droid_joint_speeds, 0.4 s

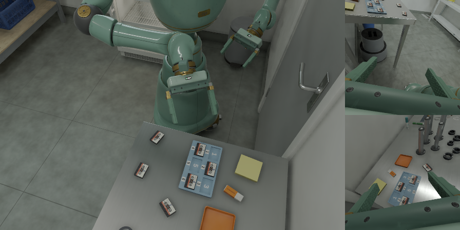R joints 55 52 -69 105 34 -77 -82, 592 -306 1018, 80 -18 -57, -21 -98 0, 110. L joints 9 45 -50 113 -117 34 -55, 317 61 879, 24 -83 -51, -95 -30 4, 110. Torso joints 413. Camera 959 -561 1610, -54 27 -80, 46 89 -1

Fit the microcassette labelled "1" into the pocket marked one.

[0.15, 0.10, 0.10, 0.22, 0.26, -0.21, -0.01, 0.00, 0.00, 0.02, 0.01, 0.05, -0.06, -0.02, 0.04, 0.00, -0.090]
